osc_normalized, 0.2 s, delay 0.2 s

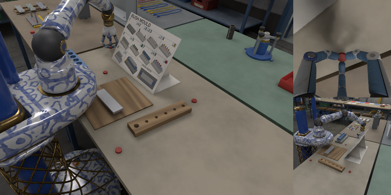R 584 326 23, 1 1 -100, -33 94 1, 19, tips 0 -18 132, 15 8 133, -16 9 133. Base. Camera -237 -722 707, 58 50 -64, 68 -73 3

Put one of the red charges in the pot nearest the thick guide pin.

[-0.240, 0.018, 0.083, 0.002, -0.003, -0.037, 0.93, 0.000, 0.000, 0.000, 0.000, 0.000, 0.000, 0.000, 0.000, 0.000, 0.000, 0.000, 0.000]
